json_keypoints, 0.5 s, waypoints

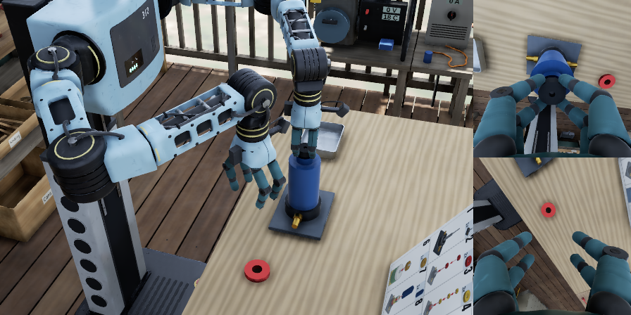R 459 -219 275, 0 0 -100, 88 -47 0, 54, tips 19 -35 131, 19 35 131, -19 35 131, -19 -35 131. L 501 22 206, 0 0 -100, 15 -99 0, 17, tips 19 16 130, 19 -17 131, -19 -14 130, -19 14 130. Base. Camera 739 -1009 1017, -29 73 -62, 94 34 -4
{"right": {"points": [459.5, -219.0, 394.7, 426.9, -201.9, 274.7, 491.8, -236.7, 274.7], "thumb": [18.6, -34.8, 131.2], "index": [18.6, 35.0, 131.5], "middle": [-18.6, 35.0, 131.5], "ring": [-18.6, -35.0, 131.5]}, "left": {"points": [501.8, 22.1, 326.1, 504.2, 3.9, 206.1, 498.7, 40.3, 206.1], "thumb": [19.3, 16.1, 130.1], "index": [18.6, -17.0, 130.8], "middle": [-18.6, -13.7, 130.3], "ring": [-18.6, 13.5, 130.0]}, "base": [0.0, 0.0, 0.000]}

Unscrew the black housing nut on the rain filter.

{"right": {"points": [460.0, -219.0, 394.9, 427.1, -201.6, 274.9, 492.7, -236.8, 274.9], "thumb": [18.6, -35.5, 131.3], "index": [18.6, 35.2, 131.5], "middle": [-18.6, 35.2, 131.5], "ring": [-18.6, -35.2, 131.5]}, "left": {"points": [501.8, 21.7, 326.7, 494.9, -4.0, 206.7, 509.4, 47.5, 206.7], "thumb": [18.6, 24.5, 130.8], "index": [18.6, -24.5, 130.9], "middle": [-18.6, -24.6, 131.1], "ring": [-18.6, 25.7, 131.2]}, "base": [-0.1, -0.1, 0.000]}
